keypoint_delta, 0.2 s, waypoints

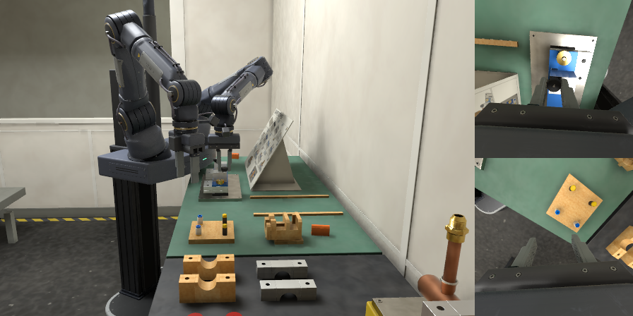R -137 287 978, 0 100 0, 64 0 -77, 62. L -47 349 1290, 0 100 0, -100 0 -2, 24. Base. Camera 449, 0 24 97, 100 0 0

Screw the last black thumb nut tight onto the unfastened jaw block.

R500500500 L499500500527499510475499489 B500500500
